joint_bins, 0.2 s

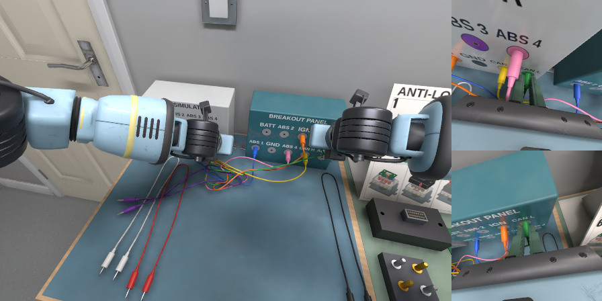R joints 120 49 -105 114 -136 73 88, 594 -250 131, 66 -13 -74, -19 -98 1, 11. L joints 122 12 -120 86 -131 49 89, 653 24 63, 66 -13 -74, -19 -98 0, 11. Torso joints 408. Base. Head 0 46. Camera 194 0 514, 70 0 -72, 0 -100 0

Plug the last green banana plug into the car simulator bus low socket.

128 128 128 128 128 130 130 53 128 128 128 128 127 129 130 54 128 128 128 128 128 128
